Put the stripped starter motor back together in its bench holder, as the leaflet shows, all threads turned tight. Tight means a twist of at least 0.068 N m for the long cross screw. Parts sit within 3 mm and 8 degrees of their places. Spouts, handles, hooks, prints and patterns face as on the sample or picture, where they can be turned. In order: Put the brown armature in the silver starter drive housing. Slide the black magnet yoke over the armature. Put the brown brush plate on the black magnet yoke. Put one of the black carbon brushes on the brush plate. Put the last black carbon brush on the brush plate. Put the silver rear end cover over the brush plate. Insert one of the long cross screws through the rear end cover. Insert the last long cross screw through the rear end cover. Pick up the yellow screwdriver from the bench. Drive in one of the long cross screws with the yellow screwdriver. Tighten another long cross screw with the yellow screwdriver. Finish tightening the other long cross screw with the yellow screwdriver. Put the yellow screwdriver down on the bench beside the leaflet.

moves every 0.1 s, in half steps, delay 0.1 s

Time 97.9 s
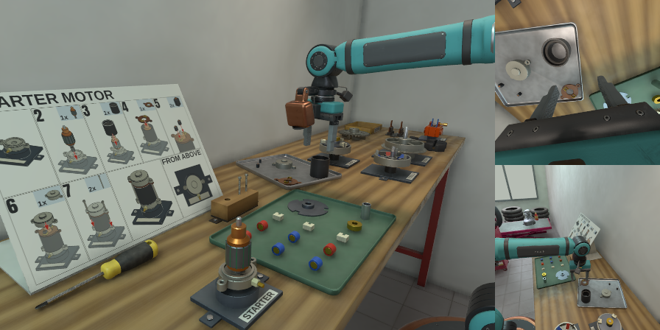C517 R555556492500600499563500422072

R527528561
R515520532
hold
R502502504
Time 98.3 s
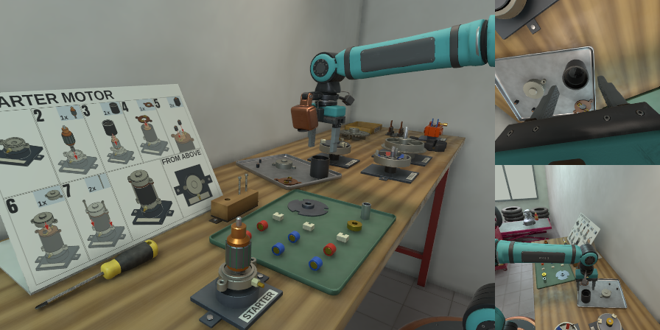C517 R560560504500600499562499421072

hold
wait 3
R500498497
hold
hold
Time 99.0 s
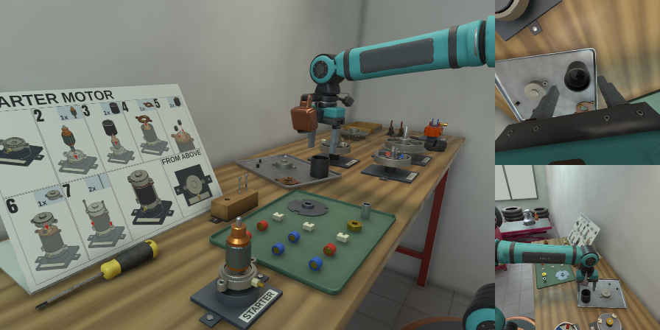C517 R560561505500600500562500421072

hold
R503512497
R503528497
R503548497
R500560497
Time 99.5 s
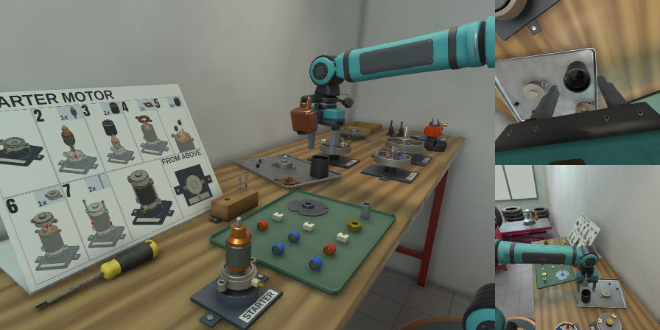C517 R560563505500600500562500421072

R500554497
R501540498
R501522498
hold
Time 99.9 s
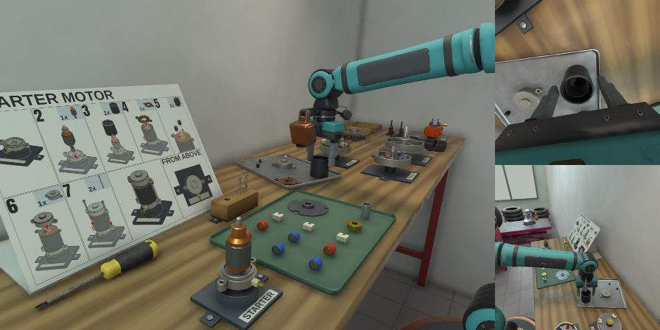C517 R560572505500600500562500421072

hold
hold
hold
R501496498502500501494
hold
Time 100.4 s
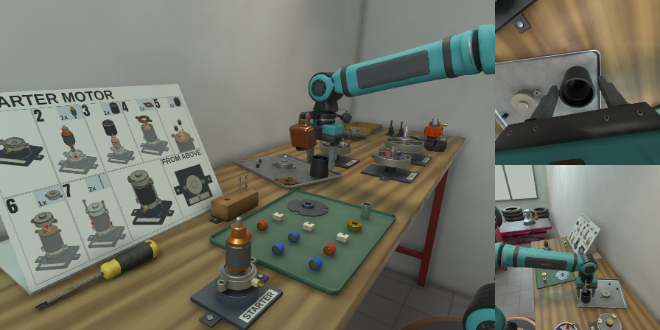C517 R560573505500600500562500421072

R501498498500500500494
R501498498
R501498498500500500494
hold
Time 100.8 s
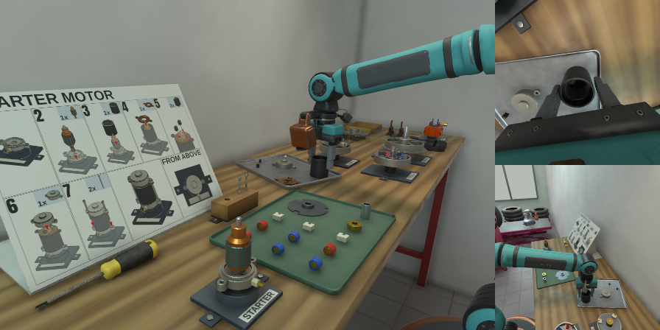C517 R560573505500600500562500421060

R501498498500500500494
hold
R501488498500500500494
R500472497
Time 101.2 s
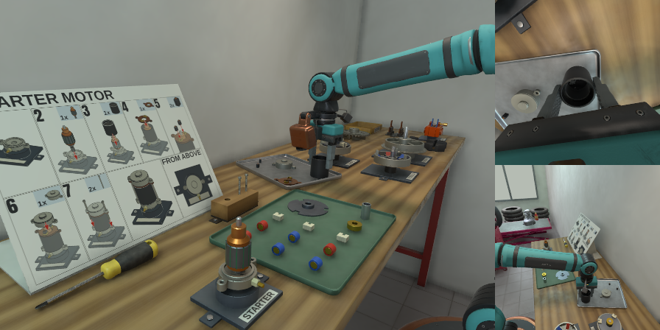C517 R560573505500600500562500421055

R493454481
R481440449
R466440414
R454448388
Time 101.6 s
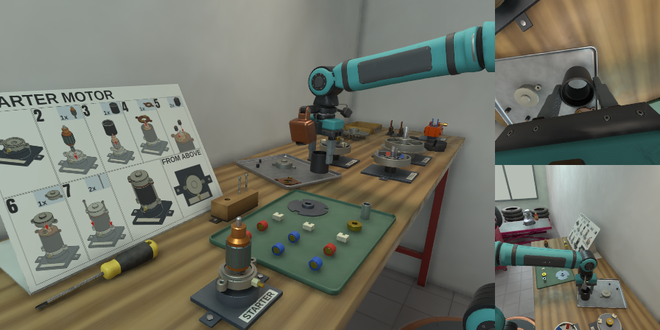C517 R559568502500600500562500421055

R448460375
R444466366499500502500
R444468363
R443470362
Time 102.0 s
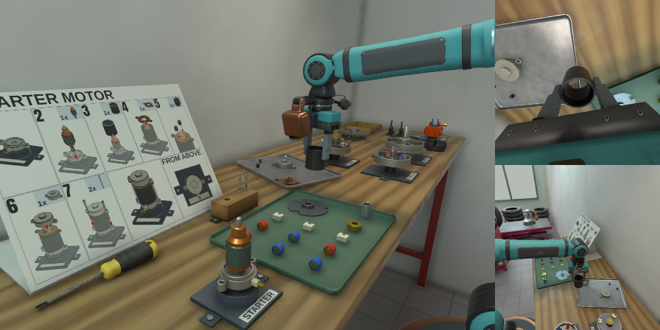C517 R551560484500600501562500421055

R444470361
R444470361
R444470361
R443470362
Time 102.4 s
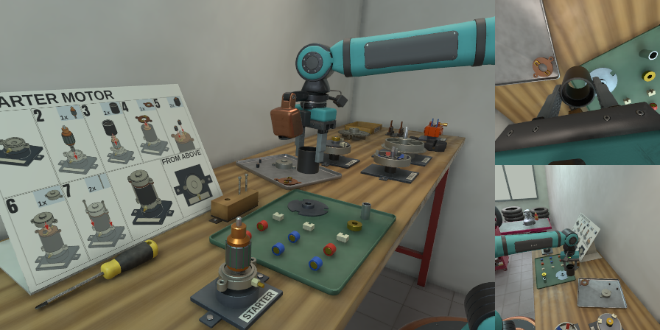C517 R541556462500600501562501421055

R443470362
R443470362
R443470362
R443470362
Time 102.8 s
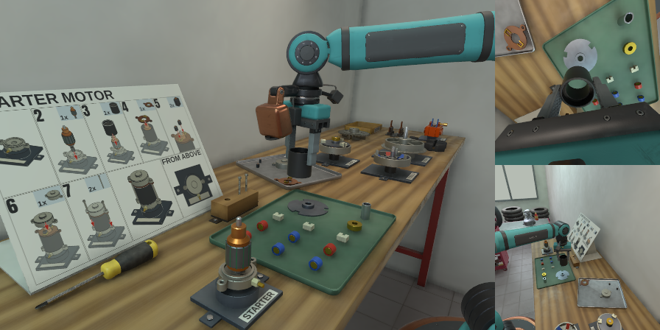C517 R532551440500600501562501421055

R443470362
R444470363
R443470362
R443470362
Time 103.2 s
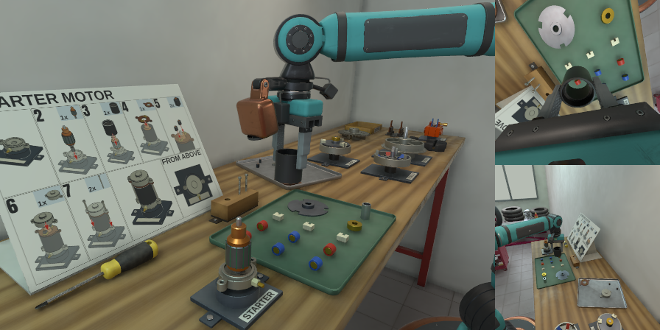C517 R522546417500600501562501421055

R443470362
R444470363
R444470363
R444472363
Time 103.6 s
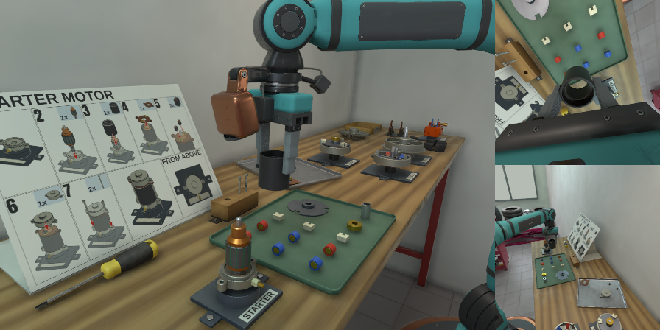C517 R513542395500600501562501421055

R444474363
R444476366
R453488384
R466504414
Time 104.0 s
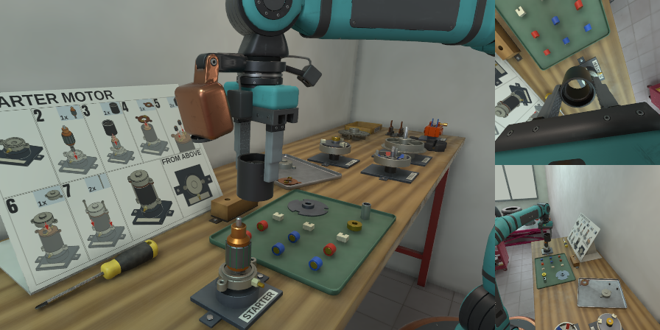C517 R503538373500600501562501421055

R481512449
R491508476
hold
hold
